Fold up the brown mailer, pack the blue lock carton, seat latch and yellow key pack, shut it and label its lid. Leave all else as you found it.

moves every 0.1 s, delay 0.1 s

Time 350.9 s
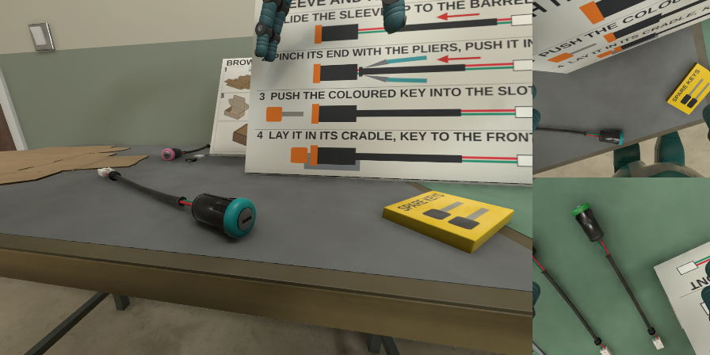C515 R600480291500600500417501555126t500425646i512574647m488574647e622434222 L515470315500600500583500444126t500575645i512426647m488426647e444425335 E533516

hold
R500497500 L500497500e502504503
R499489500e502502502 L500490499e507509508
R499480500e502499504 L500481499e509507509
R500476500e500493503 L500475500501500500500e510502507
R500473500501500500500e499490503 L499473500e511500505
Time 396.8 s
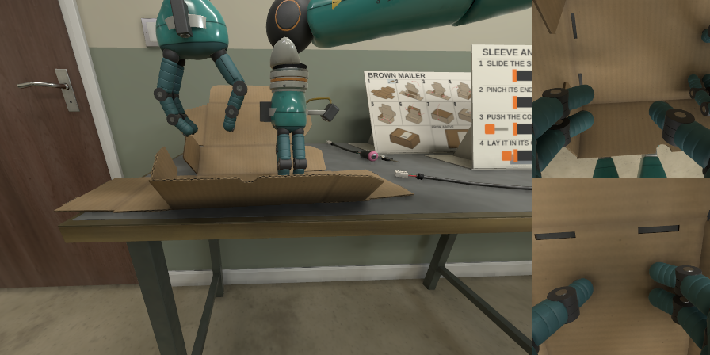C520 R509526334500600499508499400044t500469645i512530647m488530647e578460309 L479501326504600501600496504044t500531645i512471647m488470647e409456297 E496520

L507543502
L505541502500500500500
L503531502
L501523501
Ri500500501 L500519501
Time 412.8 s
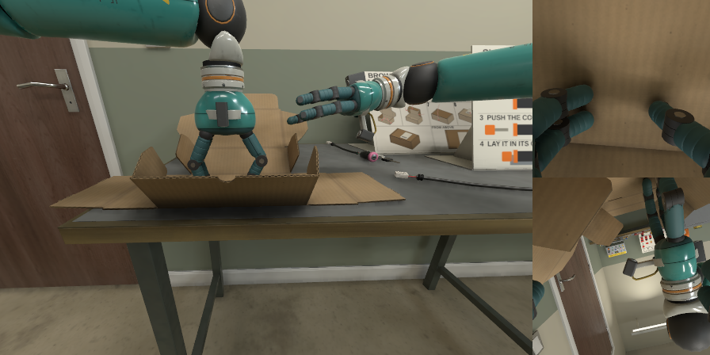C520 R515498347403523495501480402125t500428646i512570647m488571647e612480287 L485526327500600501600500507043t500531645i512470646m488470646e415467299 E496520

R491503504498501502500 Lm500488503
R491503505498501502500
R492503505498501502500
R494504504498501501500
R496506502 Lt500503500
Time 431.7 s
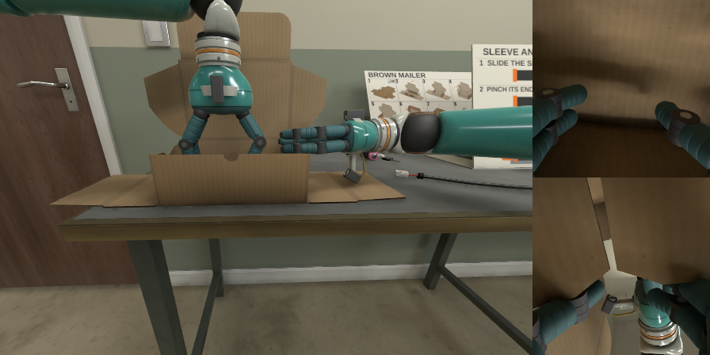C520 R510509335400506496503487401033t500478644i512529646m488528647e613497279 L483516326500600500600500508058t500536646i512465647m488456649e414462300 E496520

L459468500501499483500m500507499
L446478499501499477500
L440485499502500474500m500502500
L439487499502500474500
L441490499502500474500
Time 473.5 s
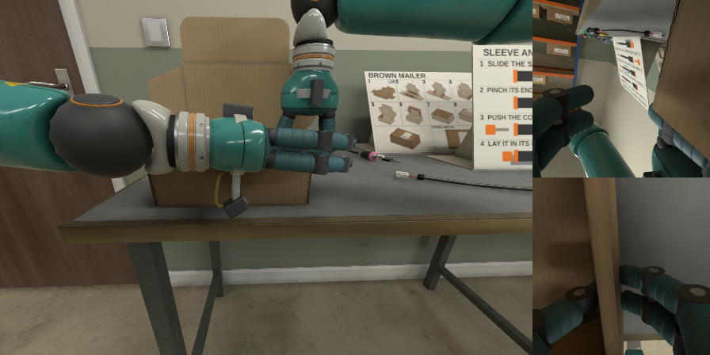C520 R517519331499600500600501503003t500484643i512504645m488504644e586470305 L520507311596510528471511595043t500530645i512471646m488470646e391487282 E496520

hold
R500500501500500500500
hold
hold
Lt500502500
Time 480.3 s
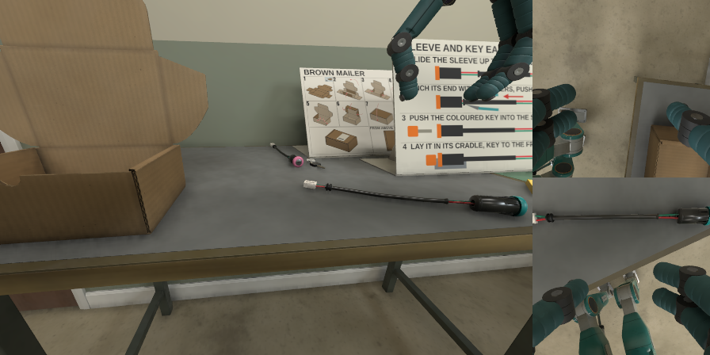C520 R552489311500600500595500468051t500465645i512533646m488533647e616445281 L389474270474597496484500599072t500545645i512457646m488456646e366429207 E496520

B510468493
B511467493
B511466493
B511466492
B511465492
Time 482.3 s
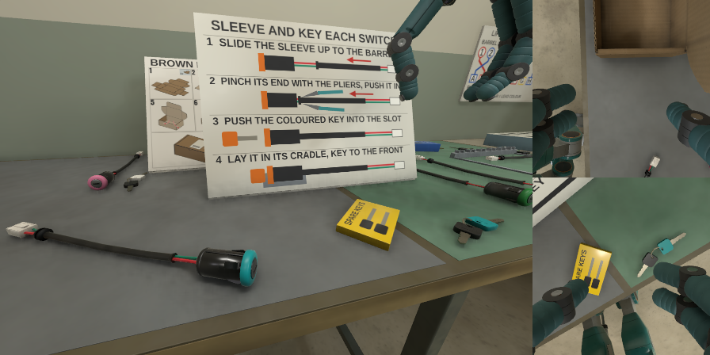C520 R552489311500600500595500468051t500465645i512533646m488533647e616445280 L389474270474597496484500599072t500545645i512457646m488456646e366428206 E496520

B513458491
B513458491
B513459491
B514458491
B513459491
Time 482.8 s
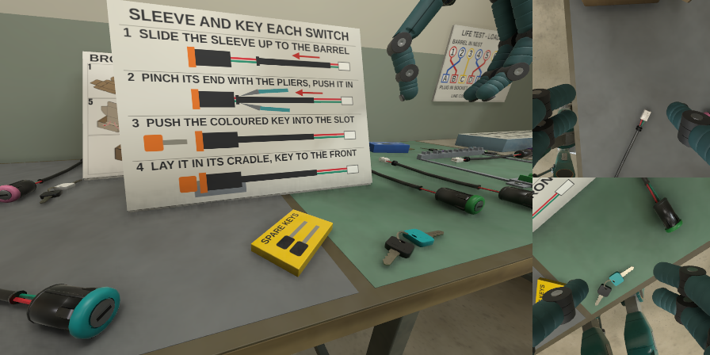C520 R552489311500600500595500468051t500465645i512533646m488533647e616445280 L389474270474597496484500599072t500545645i512457646m488456646e366429206 E496520

B513459490
B513459490
B513459491
B513458491
B513459491
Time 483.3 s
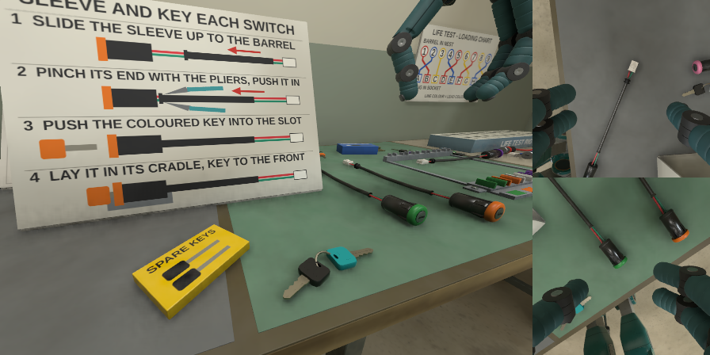C520 R552489311500600500595500468051t500465645i512533646m488533647e616445280 L389474270474597496484500599072t500545645i512457646m488456646e366428206 E496520

B513460491
B513460491
B513460491
B512461492
B512461492
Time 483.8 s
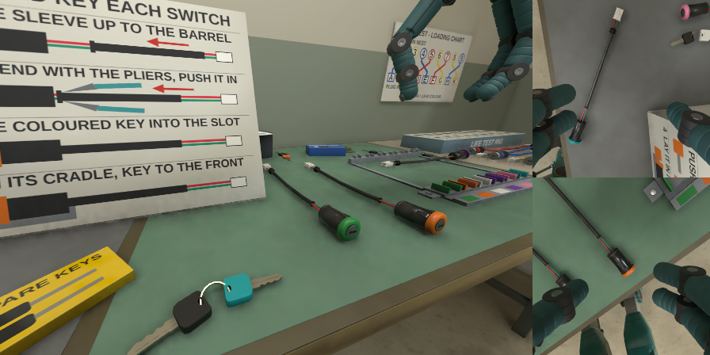C520 R552489311500600500595500468051t500465645i512533646m488533647e616445280 L389474270474597496484500599072t500545645i512457646m488456646e366428206 E496520

B512462492
B512463491
B512463491
B512464492
B512464492
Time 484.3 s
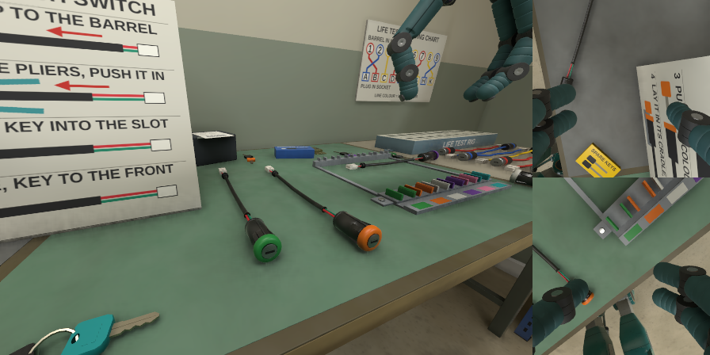C520 R552489311500600500595500468051t500465645i512533646m488533647e616445280 L389474270474597496484500599072t500545645i512457646m488456646e366428206 E496520

B511464492
B511466493
B511466493
B510468493
B510468493
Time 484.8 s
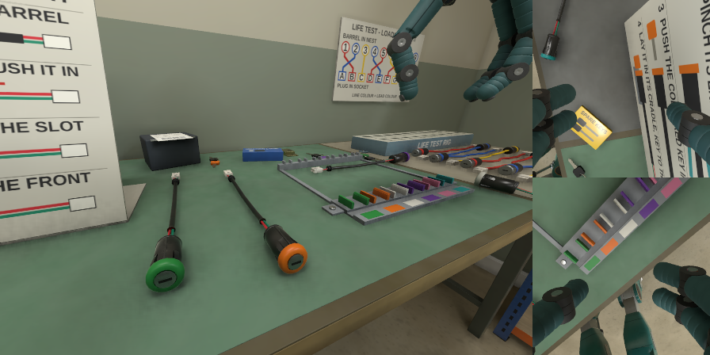C520 R552489311500600500595500468051t500465645i512533646m488533647e616445280 L389474270474597496484500599072t500545645i512457646m488456646e366428207 E496520

B510469493
B510470493
B509471493
B509472494
B509473494
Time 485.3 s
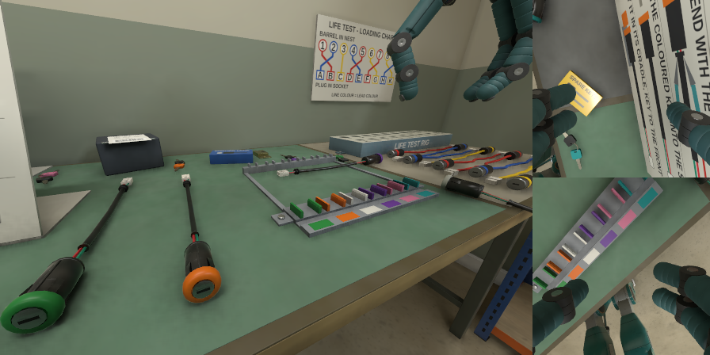C520 R552489311500600500595500468051t500465645i512533646m488533647e616445280 L389474270474597496484500599072t500545645i512457646m488456646e366428207 E496520

B509474494
B508474494
B508475495
B507477495
B507478495
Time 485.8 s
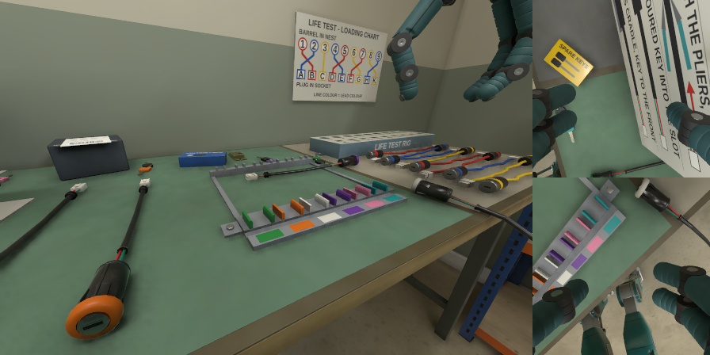C520 R552489311500600500595500468051t500465645i512533646m488533647e617445281 L389474270474597496484500599072t500545645i512457646m488456646e367429207 E496520

B507479495
B507480496
B506481496
B506482496
B505484496
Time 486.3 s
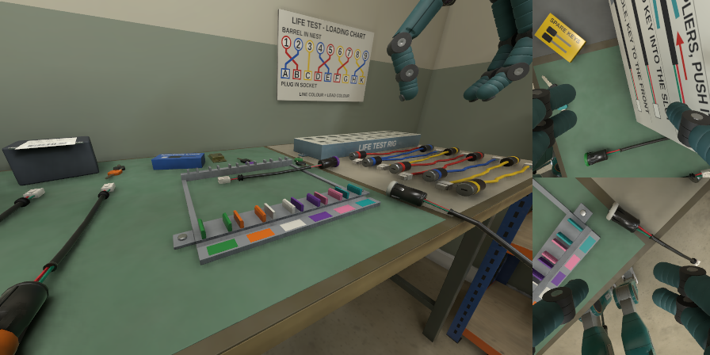C520 R552489311500600500595500468051t500465645i512533646m488533647e617445281 L389474270474597496484500599072t500545645i512457646m488456646e367428207 E496520

B505485497
B504486497
B504488497
B504489497
B503490498
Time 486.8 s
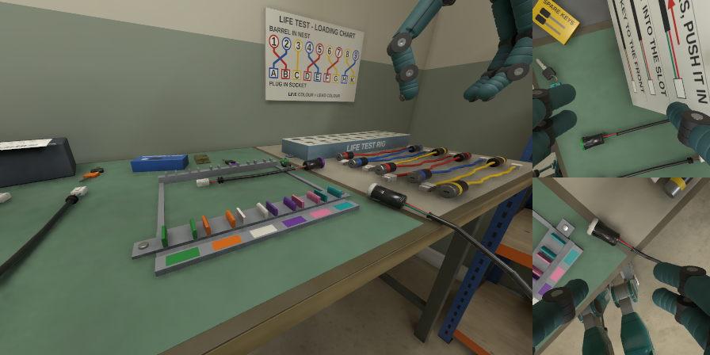C520 R552489311500600500595500468051t500465645i512533646m488533647e617445281 L389474270474597496484500599072t500545645i512457646m488456646e367429207 E496520

B503491498
B503492498
B502494499
B501495499
B501496499
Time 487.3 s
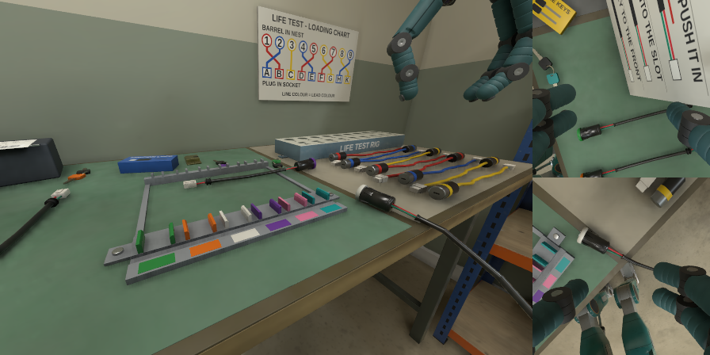C520 R552489311500600500595500468051t500465645i512533646m488533647e618445281 L389474270474597496484500599072t500545645i512457646m488456646e368428207 E496520

hold
hold
hold
hold
hold
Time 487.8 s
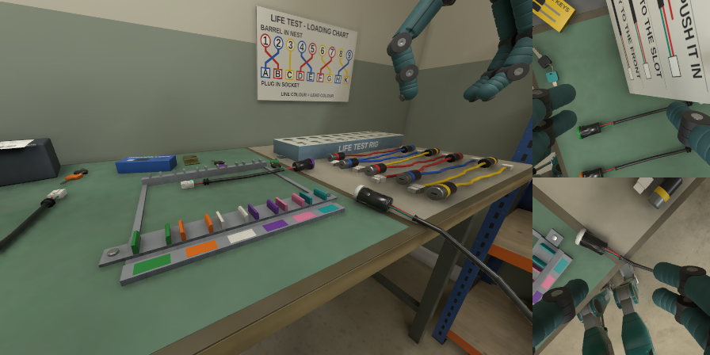C520 R552489311500600500595500468051t500465645i512533646m488533647e618445281 L389474270474597496484500599072t500545645i512457646m488456646e368429208 E496520

hold
L507504521
L514508542
L516510552
L516510552
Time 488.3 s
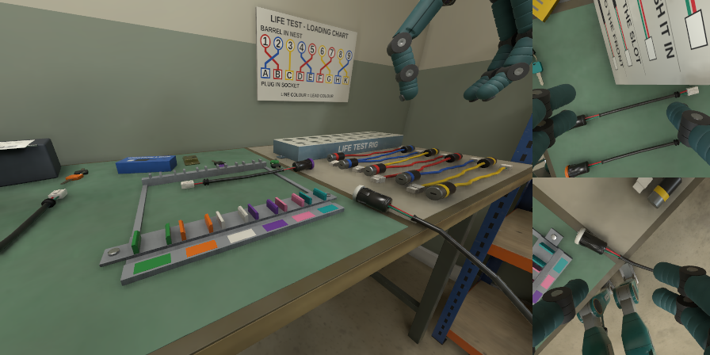C520 R552489311500600500595499468051t500465645i512533646m488533647e618445281 L394477284475597496484500599072t500545645i512457646m488456646e364436229 E496520

L516509549e504523563
L516509547e511510552
L516508548e516503547
L516510549e519501544
L516509550e522494540
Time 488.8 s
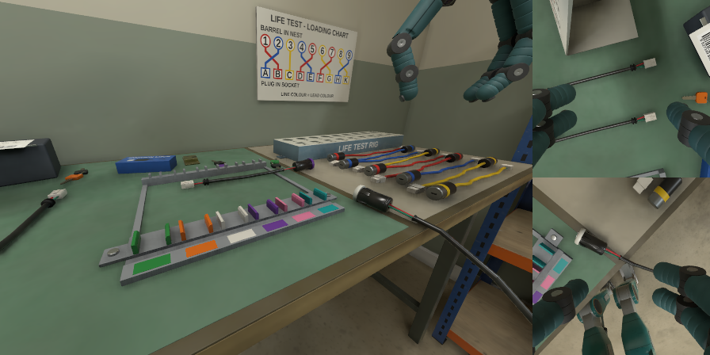C520 R552489311500600500595499468051t500465645i512533646m488533647e618445281 L402481308475597495484500599072t500545645i512457646m488456646e368443254 E496520

L516509550e525489537
L516508550e528489536
L516509550e531489535
L515509551e533494534
L515509550e535501534
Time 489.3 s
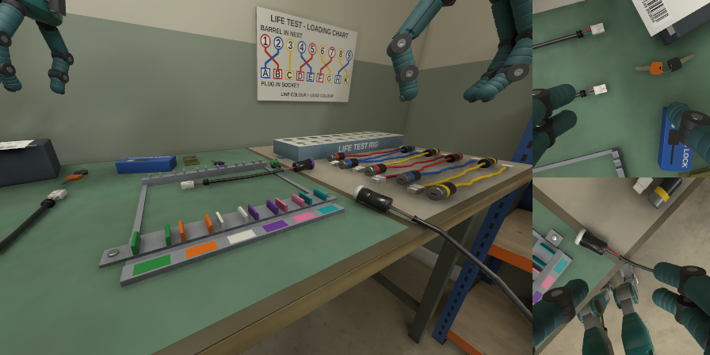C520 R552490311500600500595500468051t500465645i512533646m488533647e618445281 L412486335475597495484501599072t500545645i512457646m488456646e383439275 E496520

L515511548
L514513546
L511521538
L509525530
L504518518
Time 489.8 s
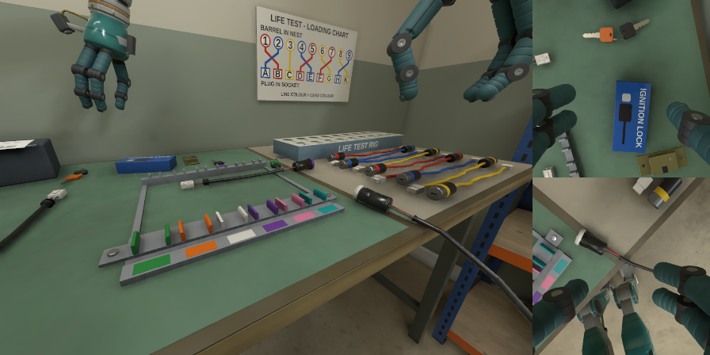C520 R552490311500600500595500468051t500465645i512533646m488533647e618445281 L420495360475597495484501599072t500545645i512457646m488456646e406444294 E496520

L501507507501500501500
hold
hold
L508517503500501500500
L516534505
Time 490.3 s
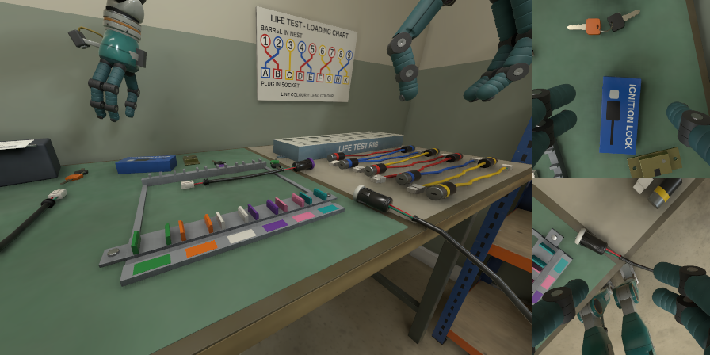C520 R552489311500600500595500468051t500465645i512533646m488533647e618445281 L421498362474597496484500599072t500545645i512457646m488456646e408445295 E496520

L518541506500501500500
L516538506
L512535503
L507530501
L503525501500501500500
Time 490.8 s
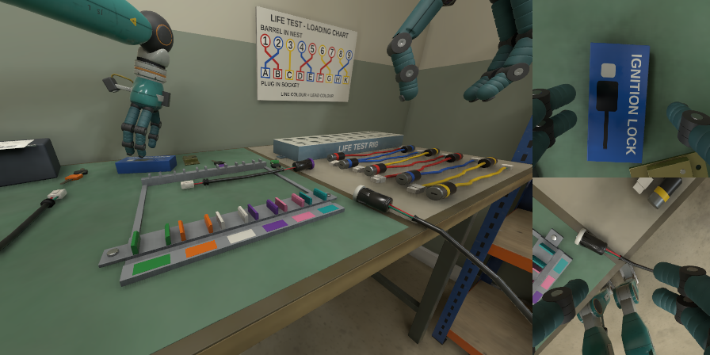C520 R552489311500600500595500468051t500465645i512533646m488533647e618445281 L429518364474597496485500599072t500545645i512457646m488456646e413455299 E496520

L501518501
L501510500
L500503500
hold
hold
Lt500496500i500504500m500505500
